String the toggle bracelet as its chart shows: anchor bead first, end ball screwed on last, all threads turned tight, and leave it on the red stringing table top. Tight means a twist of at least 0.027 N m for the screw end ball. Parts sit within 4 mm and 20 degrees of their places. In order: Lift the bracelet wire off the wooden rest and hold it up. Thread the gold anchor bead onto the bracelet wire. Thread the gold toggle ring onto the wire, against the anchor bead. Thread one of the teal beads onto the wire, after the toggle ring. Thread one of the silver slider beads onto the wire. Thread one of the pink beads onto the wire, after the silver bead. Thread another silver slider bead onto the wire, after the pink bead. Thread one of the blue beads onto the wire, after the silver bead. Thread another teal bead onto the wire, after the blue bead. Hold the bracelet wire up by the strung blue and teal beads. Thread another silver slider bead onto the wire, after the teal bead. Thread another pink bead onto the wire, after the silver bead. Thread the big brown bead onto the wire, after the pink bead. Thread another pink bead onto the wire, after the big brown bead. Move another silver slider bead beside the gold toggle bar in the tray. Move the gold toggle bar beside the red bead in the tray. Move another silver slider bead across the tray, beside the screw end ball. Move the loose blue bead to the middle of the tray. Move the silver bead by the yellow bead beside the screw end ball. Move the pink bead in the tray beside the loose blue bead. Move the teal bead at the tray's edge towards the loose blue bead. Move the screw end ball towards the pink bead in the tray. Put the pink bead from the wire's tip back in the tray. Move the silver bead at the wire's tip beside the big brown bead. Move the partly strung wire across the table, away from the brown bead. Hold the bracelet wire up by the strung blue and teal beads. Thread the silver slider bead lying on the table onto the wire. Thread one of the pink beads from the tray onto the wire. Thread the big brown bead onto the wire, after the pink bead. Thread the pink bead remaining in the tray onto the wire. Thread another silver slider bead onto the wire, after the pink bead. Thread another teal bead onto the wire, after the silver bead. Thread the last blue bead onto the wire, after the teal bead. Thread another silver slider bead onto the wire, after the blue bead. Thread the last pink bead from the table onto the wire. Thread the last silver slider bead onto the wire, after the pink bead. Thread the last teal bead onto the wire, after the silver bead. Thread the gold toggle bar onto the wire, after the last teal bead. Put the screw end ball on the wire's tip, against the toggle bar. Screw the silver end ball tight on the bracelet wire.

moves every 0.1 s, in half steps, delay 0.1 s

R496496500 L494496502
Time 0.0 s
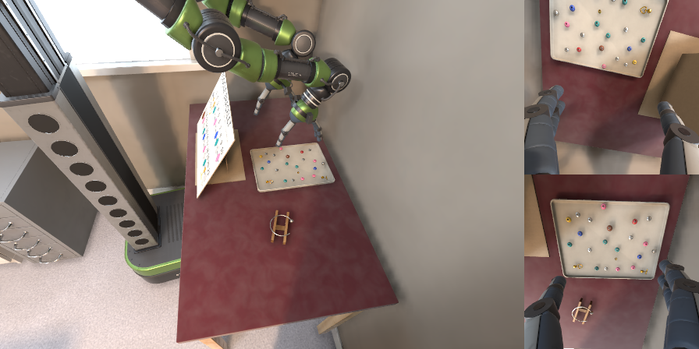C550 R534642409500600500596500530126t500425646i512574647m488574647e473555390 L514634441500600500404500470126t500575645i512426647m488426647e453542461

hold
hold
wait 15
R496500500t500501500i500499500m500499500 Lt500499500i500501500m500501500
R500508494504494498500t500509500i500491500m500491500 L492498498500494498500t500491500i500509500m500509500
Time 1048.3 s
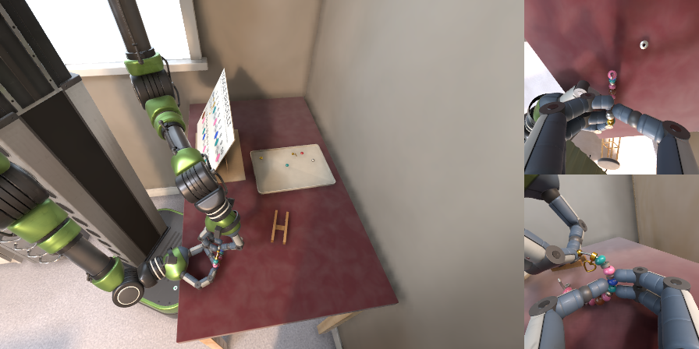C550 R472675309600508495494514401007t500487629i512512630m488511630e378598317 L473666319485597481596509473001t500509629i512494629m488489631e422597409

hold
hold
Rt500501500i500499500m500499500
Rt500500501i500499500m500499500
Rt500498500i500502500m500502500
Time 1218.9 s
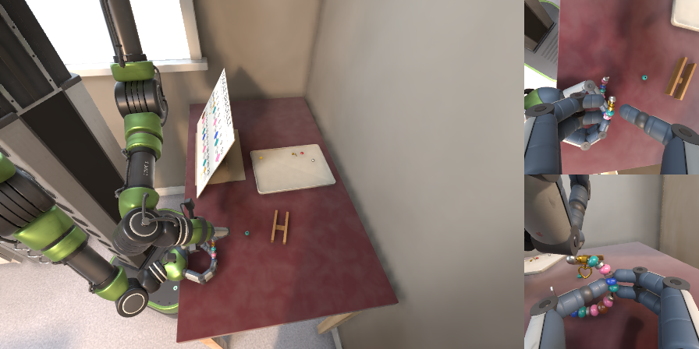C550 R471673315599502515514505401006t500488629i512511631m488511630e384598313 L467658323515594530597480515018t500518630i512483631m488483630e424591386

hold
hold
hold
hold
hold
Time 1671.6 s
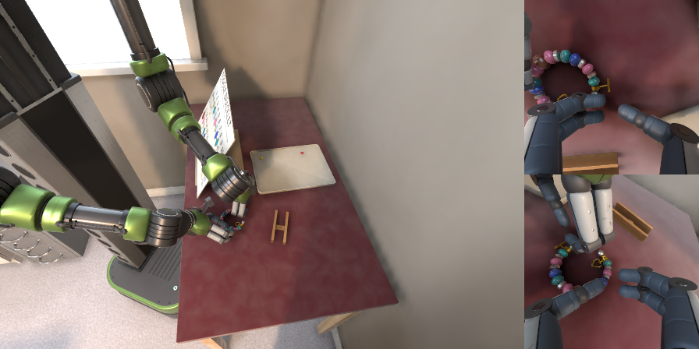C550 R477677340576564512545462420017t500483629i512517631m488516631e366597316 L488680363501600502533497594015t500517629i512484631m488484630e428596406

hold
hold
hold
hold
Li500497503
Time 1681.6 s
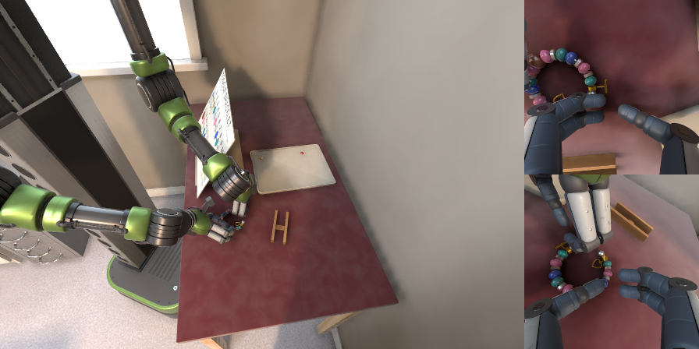C550 R478677340576564512545462420017t500483629i512517631m488516631e366597316 L488681364501600503532497595015t500517629i512484631m488484630e428596406

hold
hold
Li500499502
hold
hold
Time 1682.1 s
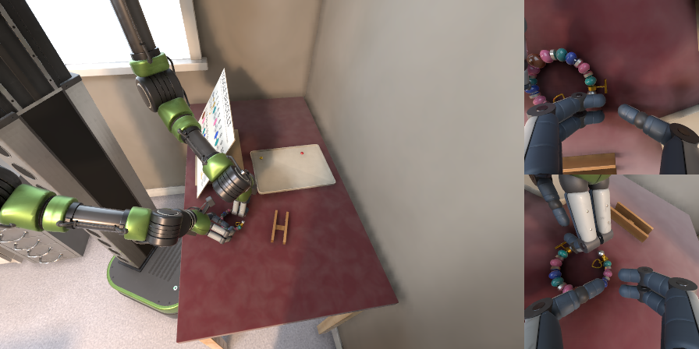C550 R478677340576564512545462420017t500483629i512517631m488516631e366597316 L488681364501600503532497595015t500517629i512484631m488484630e428596406

hold
hold
hold
hold
hold
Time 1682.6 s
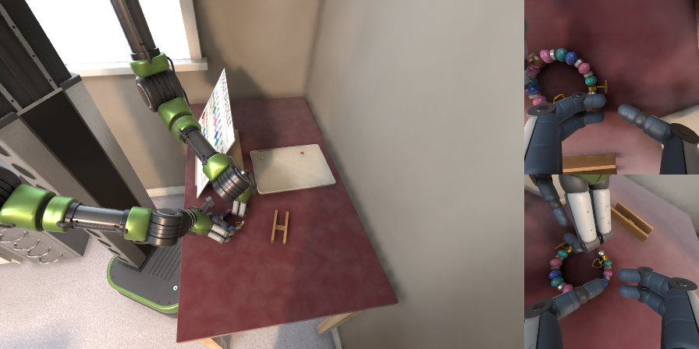C550 R478677340576564512545462420017t500483629i512517631m488516631e366597316 L488681364501600503532497595015t500517629i512484631m488484630e428596406

Li500499501
hold
hold
hold
hold
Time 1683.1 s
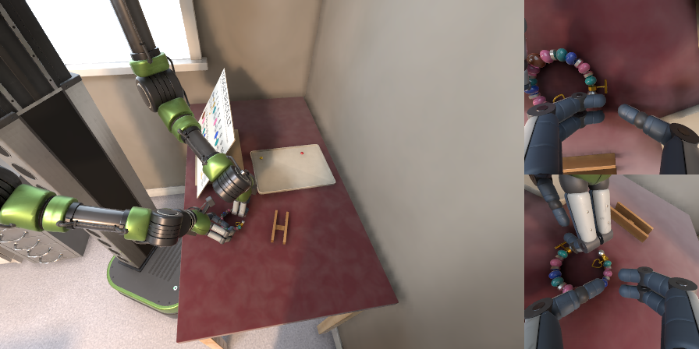C550 R478677340576564512545462420017t500483629i512517631m488516631e366597316 L488681364501600503532497595015t500517629i512484631m488484630e428596406

hold
hold
hold
hold
Li500499502
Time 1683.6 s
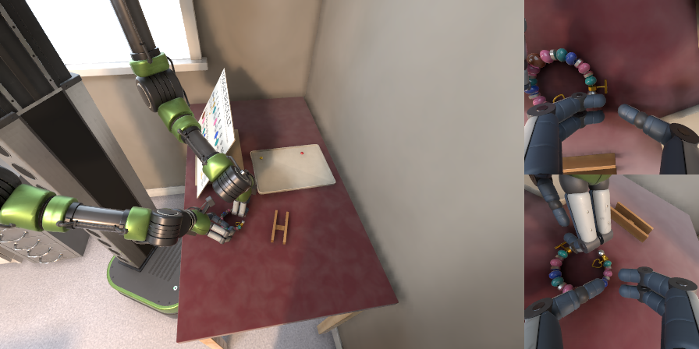C550 R478677340576564512545462420017t500483629i512517631m488516631e366597316 L488681364501600503532497595015t500517629i512484631m488484630e428596406

hold
hold
hold
hold
hold
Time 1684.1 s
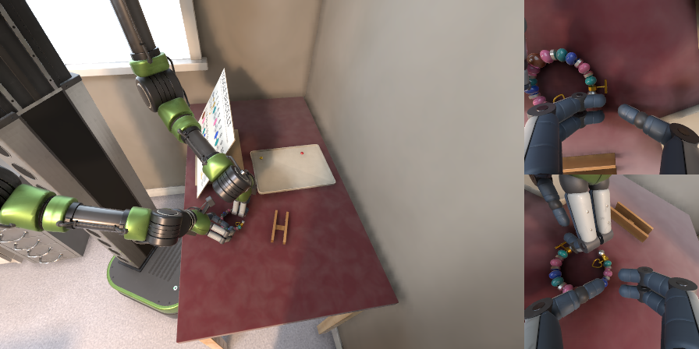C550 R478677340576564512545462420017t500483629i512517631m488516631e366597316 L488681364501600503532497595015t500517629i512484631m488484630e428596406

hold
hold
hold
hold
hold
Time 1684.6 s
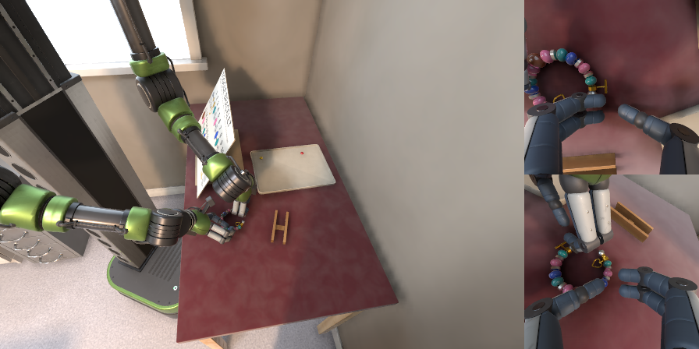C550 R478677340576564512545462420017t500483629i512517631m488516631e366597316 L488681364501600503532497595015t500517629i512484631m488484630e428596406

hold
hold
hold
hold
hold
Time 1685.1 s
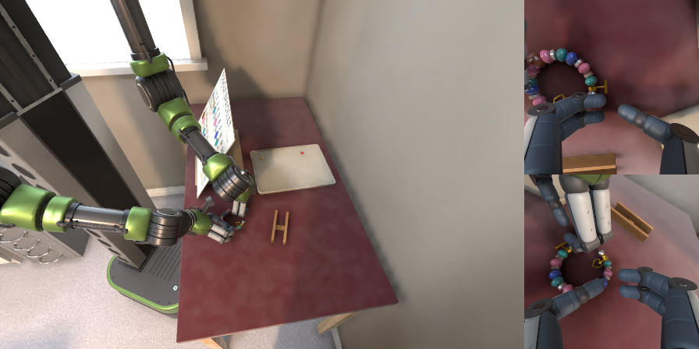C550 R478677340576564512545462420017t500483629i512517631m488516631e366597316 L488681364501600503532497595015t500517629i512484631m488484630e428596406

hold
hold
hold
hold
hold
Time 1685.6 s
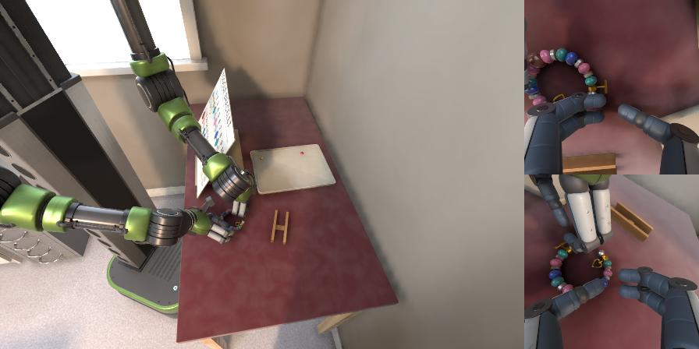C550 R478677340576564512545462420017t500483629i512517631m488516631e366597316 L488681364501600503532497595015t500517629i512484631m488484630e428596406

hold
hold
hold
hold
hold
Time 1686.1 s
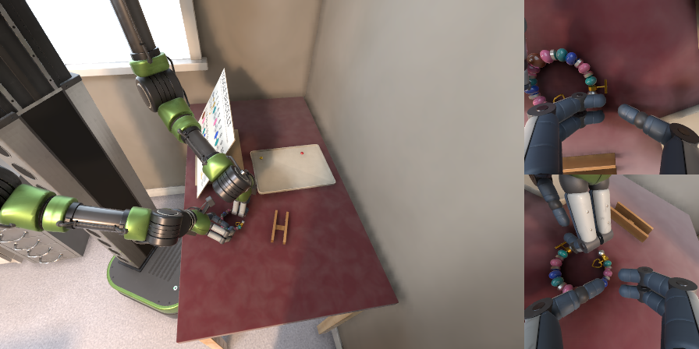C550 R478677340576564512545462420017t500483629i512517631m488516631e366597316 L488681364501600503532497595015t500517629i512484631m488484630e428596406

hold
hold
hold
hold
hold
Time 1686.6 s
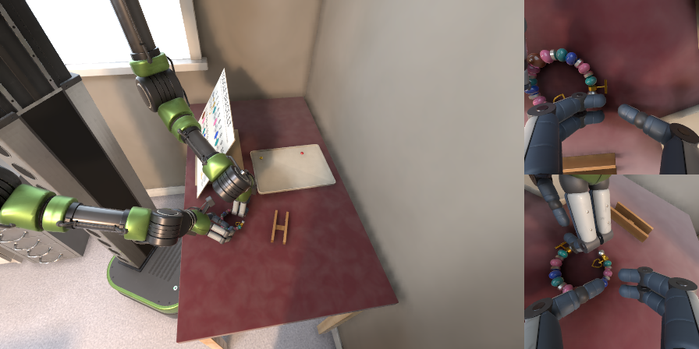C550 R478677340576564512545462420017t500483629i512517631m488516631e366597316 L488681364501600503532497595015t500517629i512484631m488484630e428596406

hold
hold
hold
hold
hold
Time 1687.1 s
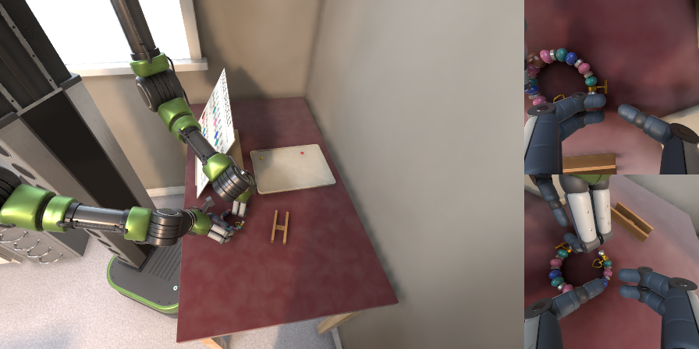C550 R478677340576564512545462420017t500483629i512517631m488516631e366597316 L488681364501600503532497595015t500517629i512484631m488484630e428596406

hold
hold
hold
hold
hold
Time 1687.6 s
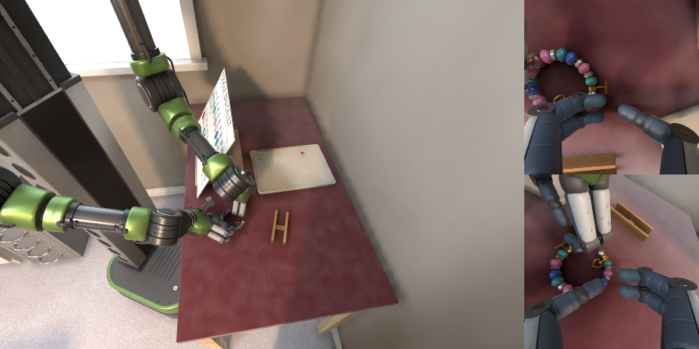C550 R478677340576564512545462420017t500483629i512517631m488516631e366597316 L488681364501600503532497595015t500517629i512484631m488484630e428596406

hold
hold
hold
hold
Li500500501
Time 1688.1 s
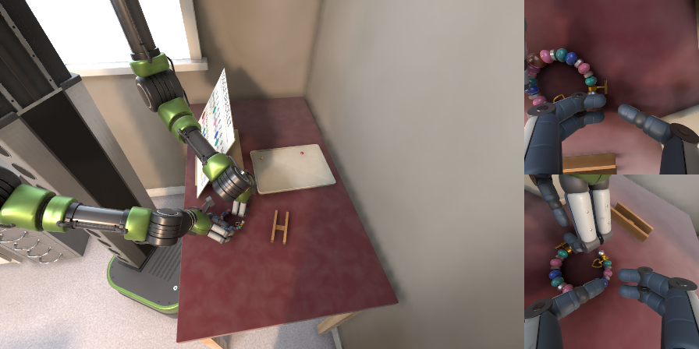C550 R478677340576564512545462420017t500483629i512517631m488516631e366597316 L488681364501600503532497595015t500517629i512484631m488484630e428596406

hold
hold
hold
hold
hold
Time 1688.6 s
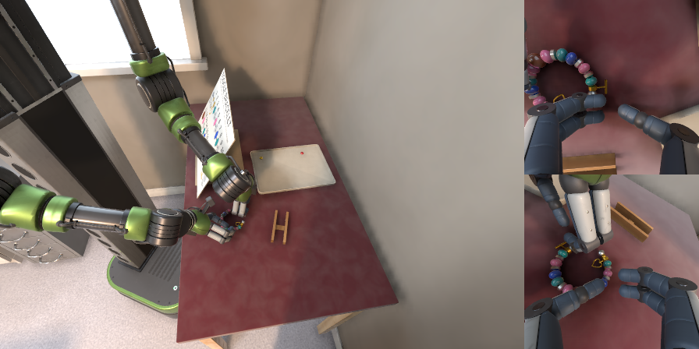C550 R478677340576564512545462420017t500483629i512517631m488516631e366597316 L488681364501600503532497595015t500517629i512485631m488484630e428596406

hold
hold
hold
hold
hold
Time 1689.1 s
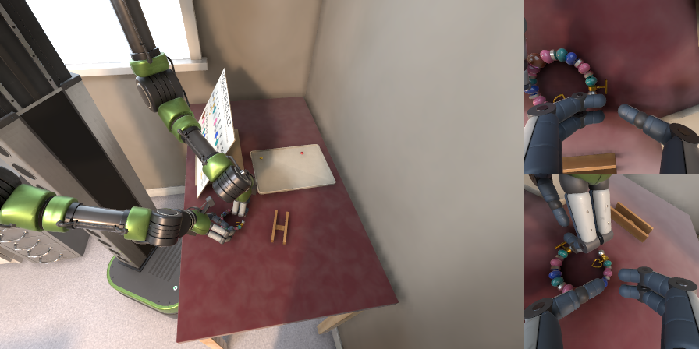C550 R478677340576564512545462420017t500483629i512517631m488516631e366597316 L488681364501600503532497595015t500517629i512485631m488484630e428596406

Li500499501
hold
Li500499502
hold
hold
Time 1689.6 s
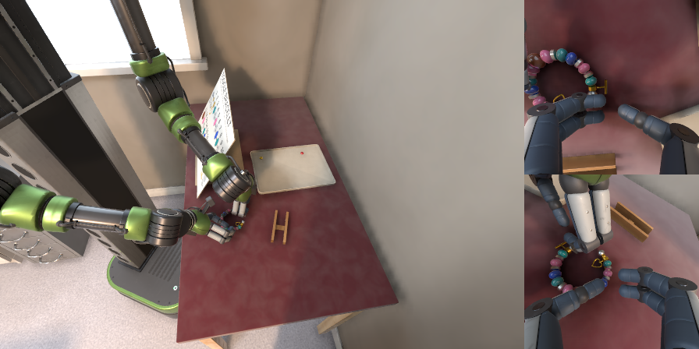C550 R478677340576564512545462420017t500483629i512517631m488516631e366597316 L488681364501600503532497595015t500517629i512485630m488484630e428596406

hold
hold
hold
hold
hold
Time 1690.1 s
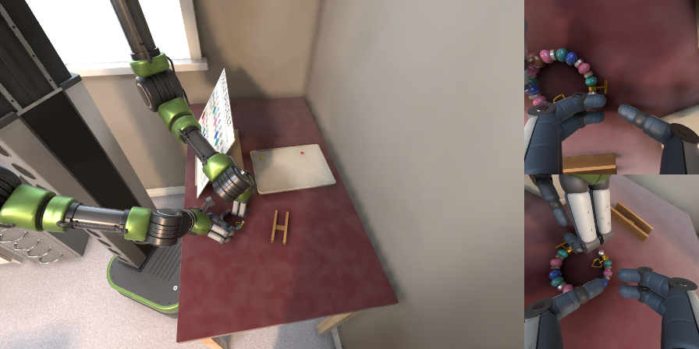C550 R478677340576564512545462420017t500483629i512517631m488516631e366597316 L488681364501600503532497595015t500517629i512485631m488484630e428596406

hold
hold
hold
hold
hold
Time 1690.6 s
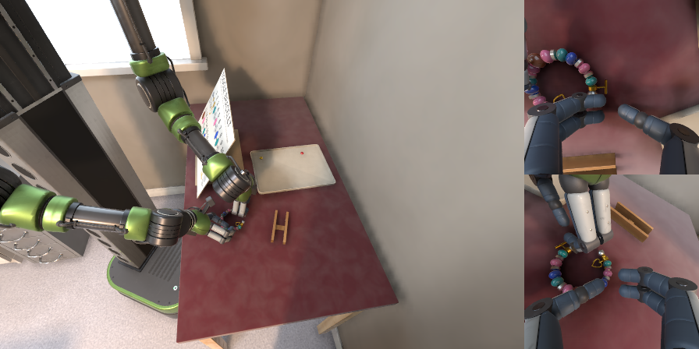C550 R478677340576564512545462420017t500483629i512517631m488516631e366597316 L488681364501600503532497595015t500517629i512485631m488484630e428596406

L497506505
L497508505
hold
L497510505
L497510505
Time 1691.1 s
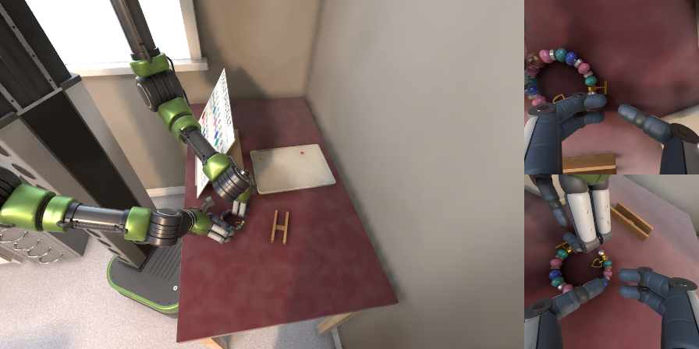C550 R478677340576564512545462420017t500483629i512517631m488516631e366597316 L488681364501600503532497595015t500517629i512485630m488484630e428596406

L498510507i500497502
hold
L499510508
Li500496503
L498508507
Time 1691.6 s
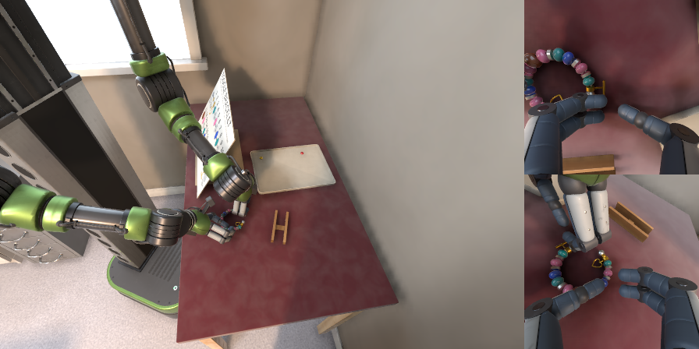C550 R478677340576564512545462420017t500483629i512517631m488516631e366597316 L489681364501600502532497595014t500517629i512486630m488484630e428596407

hold
hold
Li500496503
Li500497504
hold
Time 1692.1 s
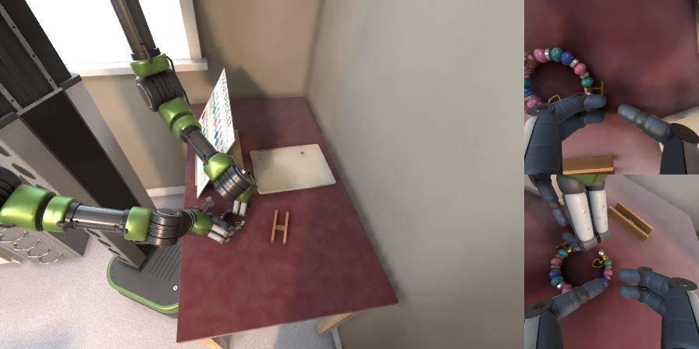C550 R478677340576564512545462420017t500483629i512517631m488516631e366597316 L489682365501600502532497595015t500517629i512485630m488484630e428596407

hold
Li500497503
hold
hold
hold
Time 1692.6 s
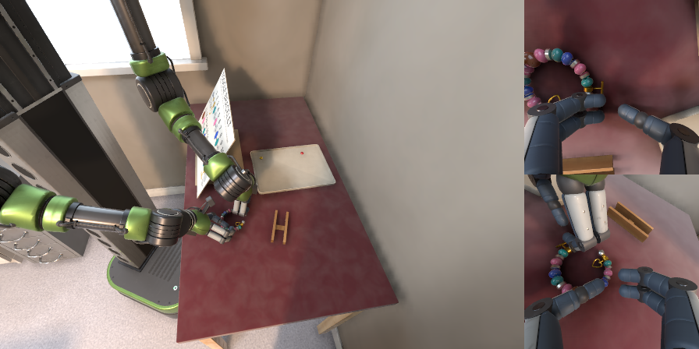C550 R478677340576564512545462420017t500483629i512517631m488516631e366597316 L489682365501600502532497595015t500517629i512484631m488484630e428596407

hold
hold
hold
Li500497502
hold
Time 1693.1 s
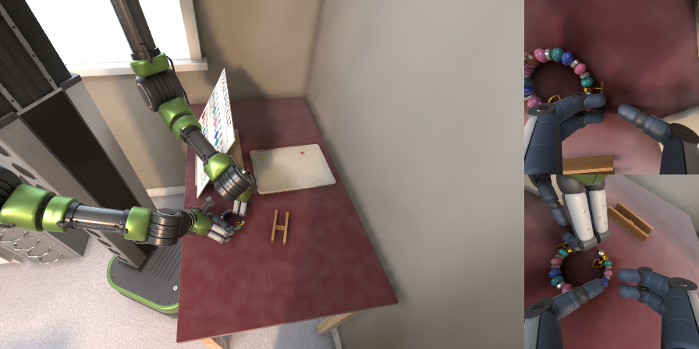C550 R478677340576564512545462420017t500483629i512517631m488516631e366597316 L489681365501600502532497595015t500517629i512484631m488484630e428596407

Li500498502
hold
Li500498502
hold
hold
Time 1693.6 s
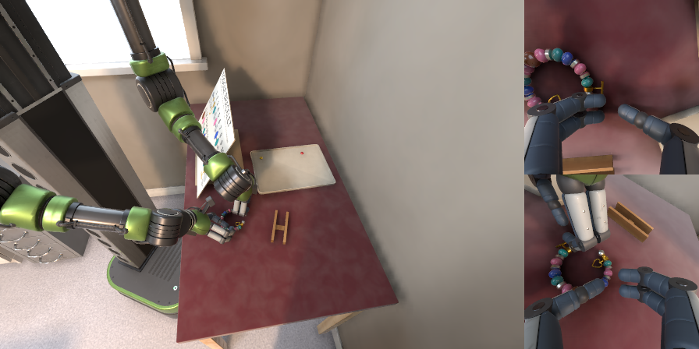C550 R478677340576564512545462420017t500483629i512517631m488516631e366597316 L489681365501600502532497595015t500517629i512484631m488484630e428596407

hold
hold
hold
hold
hold
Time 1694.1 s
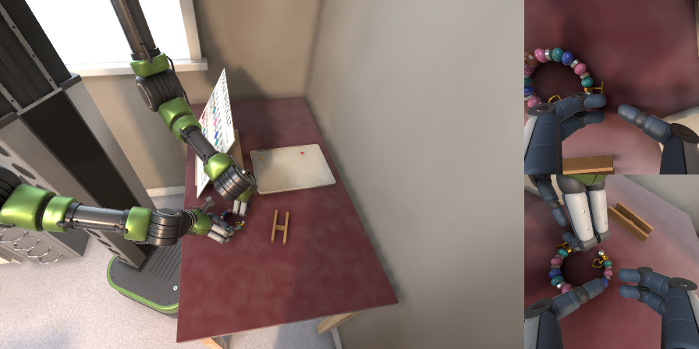C550 R478677340576564512545462420017t500483629i512517631m488516631e366597316 L489681365501600502532497595015t500517629i512485631m488484630e428596407

hold
hold
hold
Li500498502
hold
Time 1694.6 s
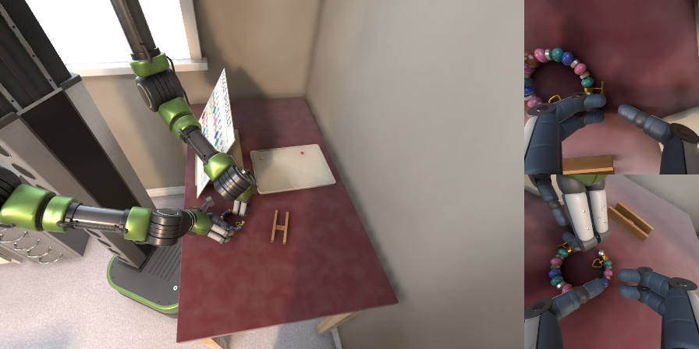C550 R478677340576564512545462420017t500483629i512517631m488516631e366597316 L489681365501600502532497595015t500517629i512485631m488484630e428596407

hold
hold
hold
hold
hold
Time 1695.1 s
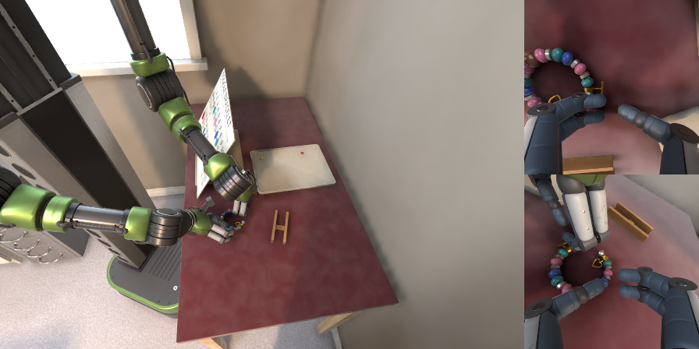C550 R478677340576564512545462420017t500483629i512517631m488516631e366597316 L489681365501600502532497595015t500517629i512485631m488484630e428596407

hold
hold
hold
hold
hold
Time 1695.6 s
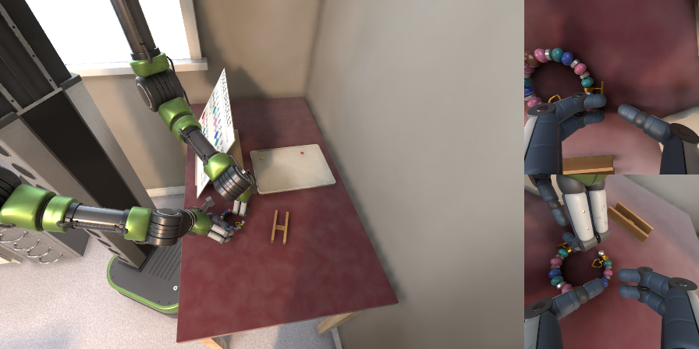C550 R478677340576564512545462420017t500483629i512517631m488516631e366597316 L489681365501600502532497595015t500517629i512485631m488484630e428596407

hold
hold
hold
hold
hold
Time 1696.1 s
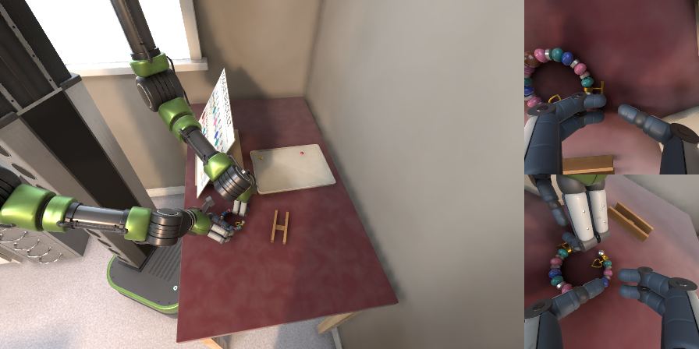C550 R478677340576564512545462420017t500483629i512517631m488516631e366597316 L489681365501600502532497595015t500517629i512485631m488484630e428596407

hold
hold
hold
hold
hold
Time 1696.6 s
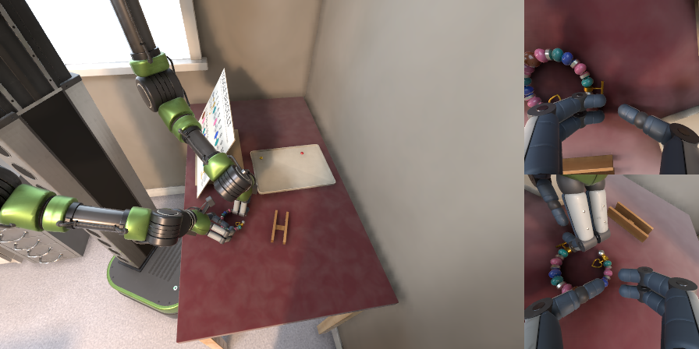C550 R478677340576564512545462420017t500483629i512517631m488516631e366597316 L489681365501600502532497595015t500517629i512485631m488484630e428596407

hold
hold
hold
hold
hold
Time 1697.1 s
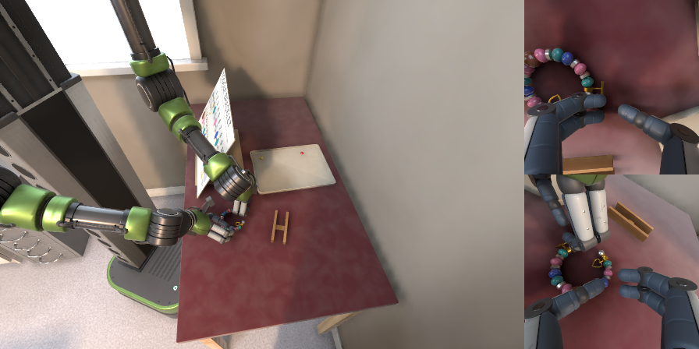C550 R478677340576564512545462420017t500483629i512517631m488516631e366597316 L489681365501600502532497595015t500517629i512485631m488484630e428596407

hold
hold
hold
hold
hold
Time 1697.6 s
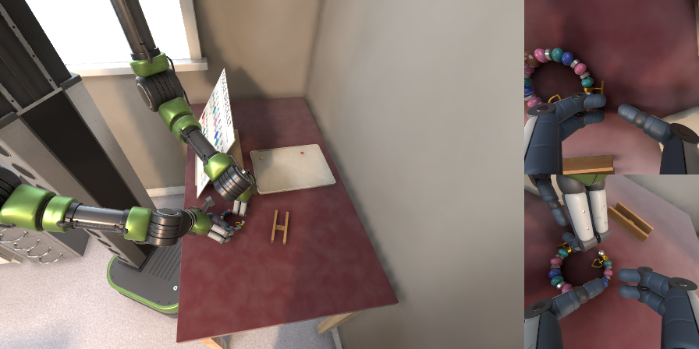C550 R478677340576564512545462420017t500483629i512517631m488516631e366597316 L489681365501600502532497595015t500517629i512485631m488484630e428596407

hold
hold
hold
hold
hold
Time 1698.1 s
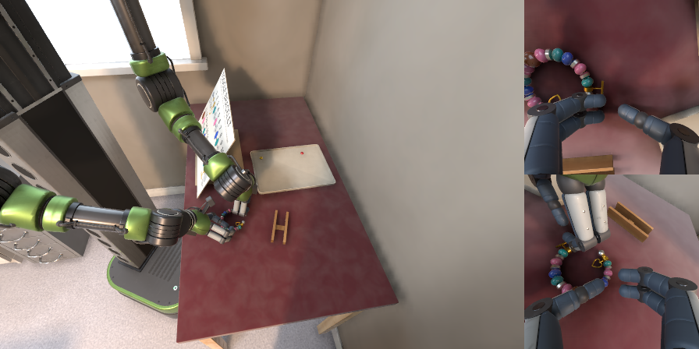C550 R478677340576564512545462420017t500483629i512517631m488516631e366597316 L489681365501600502532497595015t500517629i512485631m488484630e428596407

hold
hold
hold
hold
hold
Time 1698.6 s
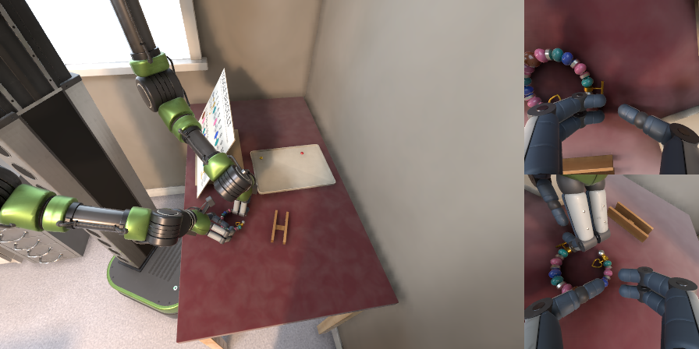C550 R478677340576564512545462420017t500483629i512517631m488516631e366597316 L489681365501600502532497595015t500517629i512485631m488484630e428596407

Li500497501
hold
hold
Li500498502
Li500498503
